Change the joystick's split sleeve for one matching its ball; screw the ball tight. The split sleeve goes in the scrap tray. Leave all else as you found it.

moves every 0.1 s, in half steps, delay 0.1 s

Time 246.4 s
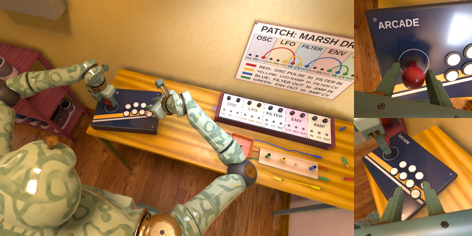C563 R469685361441568543559500581033e548670285 L421704372500600500594500467046e352645346

L498498499502384501500
L500500500502386501500
L499500497500384500500
L501498498499386502500
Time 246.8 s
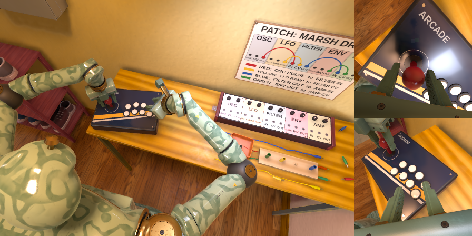C563 R470685361441568543559500581033e548670285 L421704372500600500588500547046e352649346

L498498499499388502500
L500500500499386502500
L498500499502386501500
L499500497502384501500
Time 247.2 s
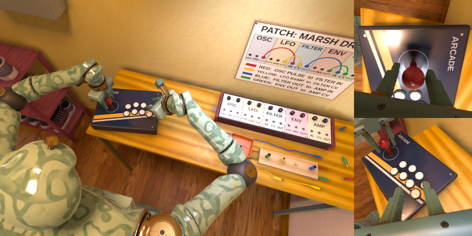C563 R470685361441568543559500581033e548670285 L421704372500600500526501597046e353653347

L499498497500384500500
L500500500499394502500
L500500500499432502500
hold
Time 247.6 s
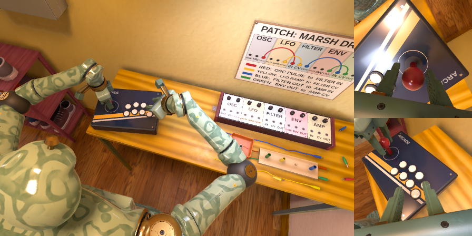C563 R469685361441568543559500581033e548670285 L421704372500600500448500585046e353658346

L499498497500496500500
hold
hold
L500500500500508500460
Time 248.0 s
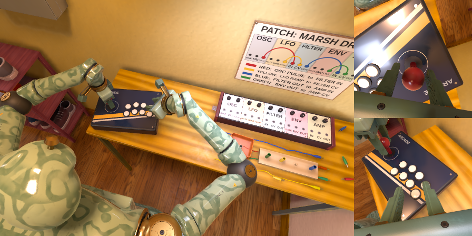C563 R470685361441568543559500581033e548670285 L421704372500600499438500578046e353659346

L500500500501522498460
L500498500501558498460
L498498499500592500500
L500498500500610500500
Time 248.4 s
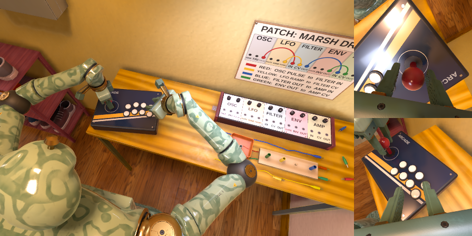C563 R469685361441568543559500581033e548670285 L421704372500600500463500593046e353658346

L500498500500614500460
L500498500499614497490
L501498498499614497490
L501498498500614500490
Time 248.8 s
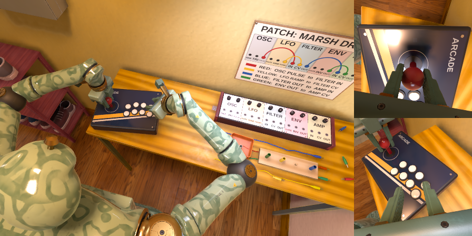C563 R469685361441568543559500581033e548670285 L421704372500600500542500591033e352653346

L501498498500616500500
L501498498501614498500
L501498498501614498500
L501498498501616498500
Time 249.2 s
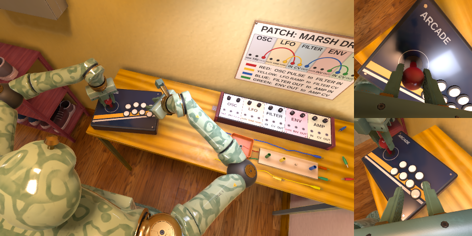C563 R469685361441568543559500581033e548670285 L421704373499600500595501531032e353648347

L501498498501614498500
L501498498499614497500
L501498498499614497500
L501498498499616497500
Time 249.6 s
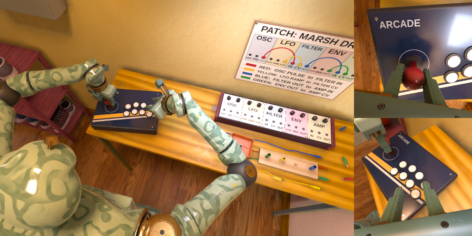C563 R469685361441568543559500581033e548670285 L421704373499600501587501451032e353644346

L501498498499614497500
L501498498498614496500
L501498498498614496500
L501498498497616498500
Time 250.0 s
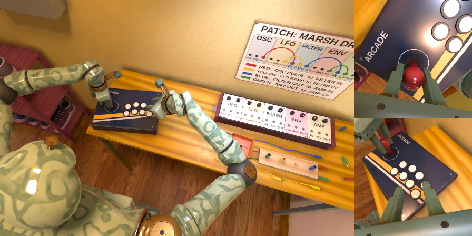C563 R469685361441568543559500581033e548670285 L421704373500600501513501401033e353640346

L501498498498616499500
L501498498498614499500
L501498498498614499500
L501498498498614499500
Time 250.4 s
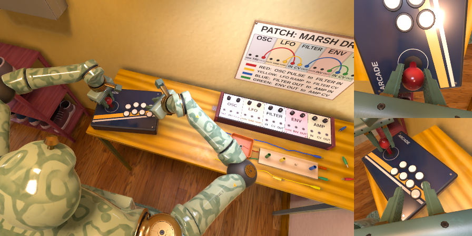C563 R469685361441568543559500581033e548670285 L421704372500600501444501417032e353638346

L501498498500616500500
L501498498500616500500
L501498498500616500500
L501498498500616500500
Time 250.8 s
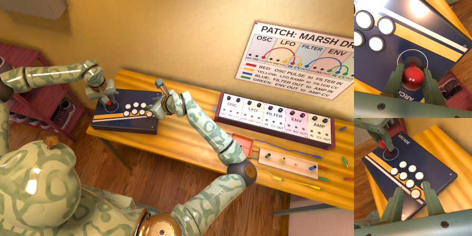C563 R469685361441568543559500581033e548670285 L421704372500600500401500484032e354636345

L501498498500608500500
L503498499500570500500
hold
hold
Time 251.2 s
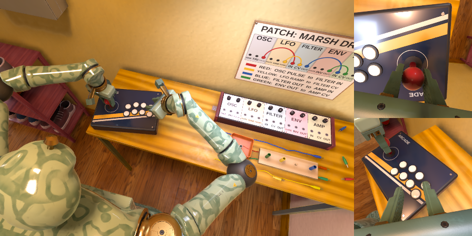C563 R469685361441568543559500581033e548670285 L421704372500600500410500544032e355634345

hold
L503498499500492500514
L503498499500478500500
L501498498500444500500
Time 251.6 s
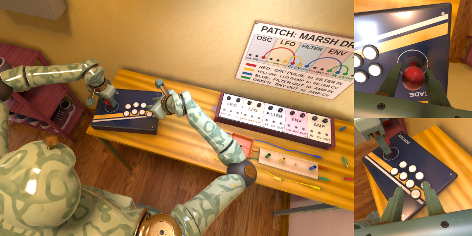C563 R470685361441568543559500581033e548670285 L421704372500600500408500539046e355634345

L498498499500410500500
L498500499500392500500
L498500499500388500500
L498500499499388502500
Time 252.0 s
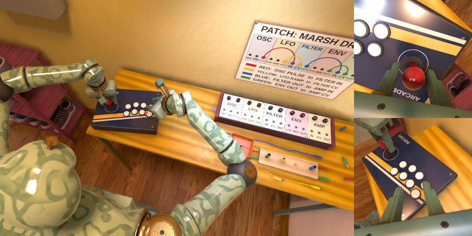C563 R470685361441568543559500581033e548670285 L421704372500600500402500480046e354635345

L500498500499386502500
L501500498500388500500
L501500498502390501500
L498498499499388502500
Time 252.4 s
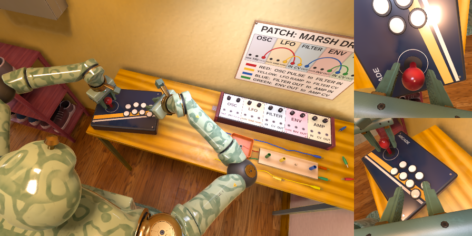C563 R470685361441568543559500581033e548670285 L421704372500600500448500415046e354637346

L498498499499388502500
L498500499500388500500
L498500499502390501500
L500498500502388501500
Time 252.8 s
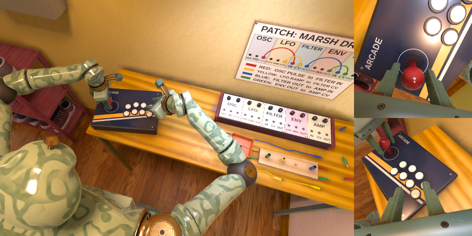C563 R470685361441568543559500581033e548670285 L421704372500600500525500403046e353640346

L501498498499388502500e499522502
L501498498500388500500
L498500499500388500500
L498500499499388502500
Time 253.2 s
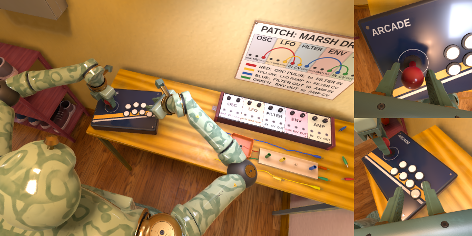C563 R470685361441568543559500581033e548670285 L421704372500600500587500451046e353644346

L498500499499388502500
L501500498501388503500
L501498498502390501500
L501498498500390500500
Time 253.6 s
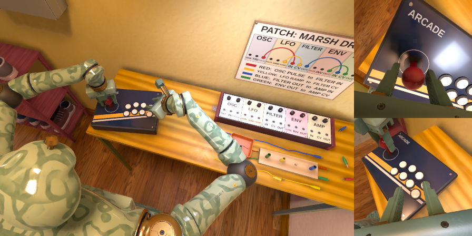C563 R469685361441568543559500581033e548670285 L421704372499600500596500529046e352647346

L498500499500388500500
L498500499499388502500
L499500497499388502500
L501500498499388502500
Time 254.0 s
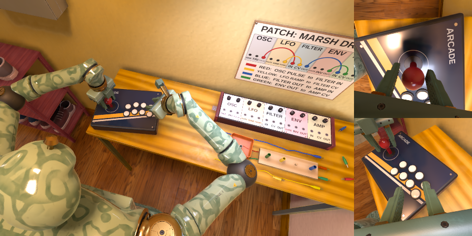C563 R469685361441568543559500581033e548670285 L421704372500600500545500589046e352651346

L500500500502398501500
L498500499502432501500
hold
hold
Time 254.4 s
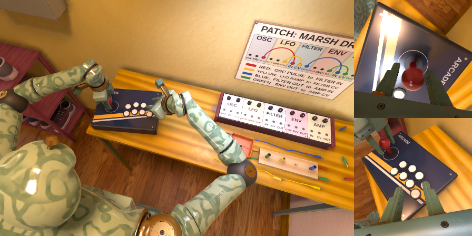C563 R470685361441568543559500581033e548670285 L421704372500600500487500599046e353655346

hold
L500498500500508500460
L500498500500522500460
L501498498500554500467
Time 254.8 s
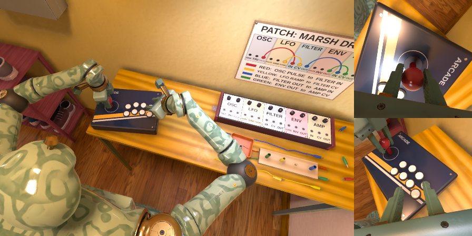C563 R469685361441568543559500581033e548670285 L421704372500600500491500600033e353655346

L501498498498586499500
L501498498498602499500
L501498498500608500500
L501498498500606500500
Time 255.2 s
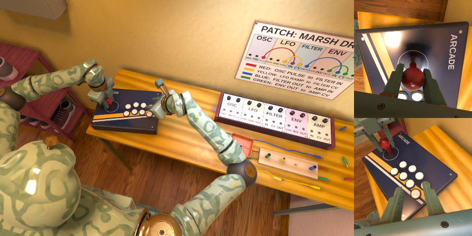C563 R469685361441568543559500581033e548670285 L421704373500600500549500587033e352652346

L501498498500608500500
L501498498500606500500
L501498498499606497500
L501498498499606497500
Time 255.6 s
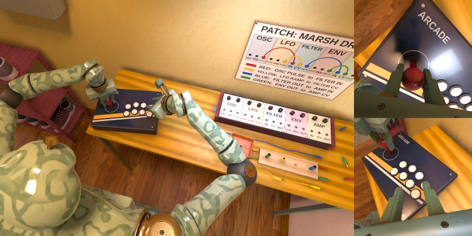C563 R469685361441568543559500581033e548670285 L421704373499600500598501519033e353647346

L501498498501606498500
L501498498501606498500
L503498499499608497500
L502498497499606497500
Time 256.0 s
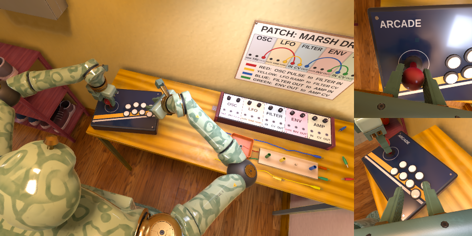C563 R469685361441568543559500581033e548670285 L421704373499600500588501453033e353644346

L502498497499604497500
L502498497499606497500
L502498497499600497500
L501498498498566499500
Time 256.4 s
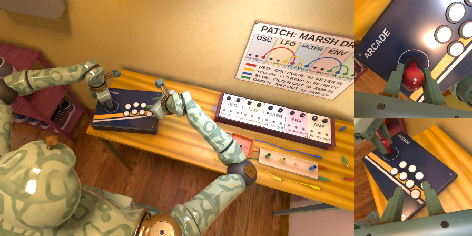C563 R469685361441568543559500581033e548670285 L421704373499600501533501406033e353641346

L501498498498528499500
hold
hold
L501498498498528499500
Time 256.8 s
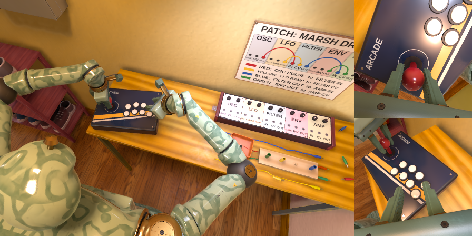C563 R469685361441568543559500581033e548670285 L421704373500600501515501401033e353640346

L501498498498554499500
L501498498498584499500
L501498498498598499500
L498498499500572500500
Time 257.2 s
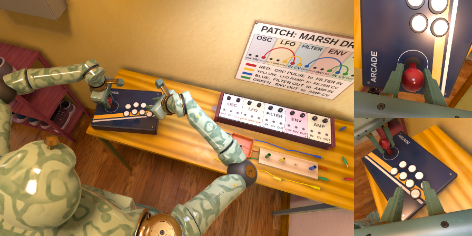C563 R470685361441568543559500581033e548670285 L421704372500600500466500406033e354638346

L498498499500534500500
hold
hold
L499498502502504501537
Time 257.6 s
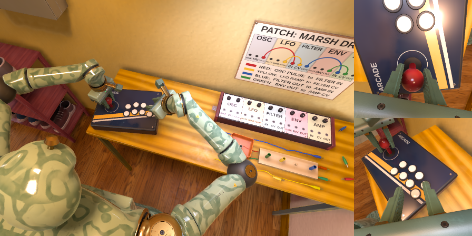C563 R470685361441568543559500581033e548670285 L422704372500600500454500411033e354638346

hold
hold
hold
L499498497
